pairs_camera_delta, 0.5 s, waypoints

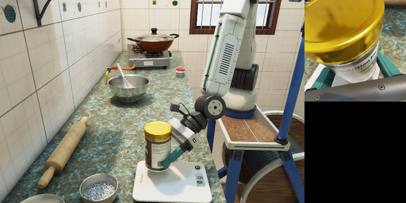R 19 166 720, -74 66 -13, -46 -36 81, 76. Camera 516, 0 -92 -40

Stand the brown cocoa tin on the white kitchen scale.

position x=+40 y=+35 z=-27 rotation rx=-0.4 ry=-4.5 rz=-1.9 grip=-5
